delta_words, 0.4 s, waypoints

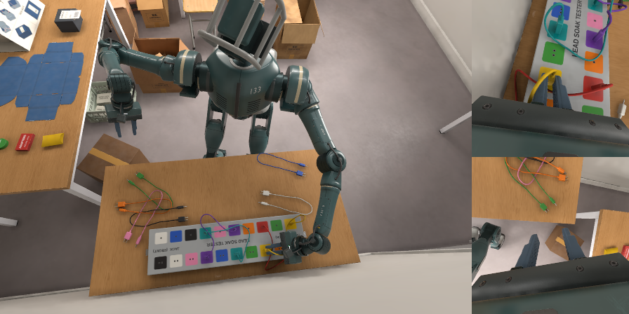R -386 783 444, -18 92 -34, -87 -31 -38, 42. L 175 976 33, -69 72 -7, -10 0 99, 11. Base. Camera 1045, 4 91 41, 100 -4 0

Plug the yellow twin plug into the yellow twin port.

R near 1 tipaway 0 L right 1 up 2 near 1 tipright 1 close 11 B500500500
